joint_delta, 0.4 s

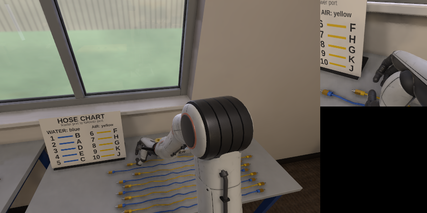R joints -4 18 132 112 29 -104, 581 180 55, 0 53 -85, 100 -1 -1, 11, tips 24 44 155, 25 90 157, 9 62 105, -14 57 94, -30 55 85. Torso joints 469. Base. Camera 28 141 774, 82 -15 -56, -18 -98 0

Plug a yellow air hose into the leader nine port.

R497509496498505494499t500500500i500499500m500500500r500500500l500500500 B500500500
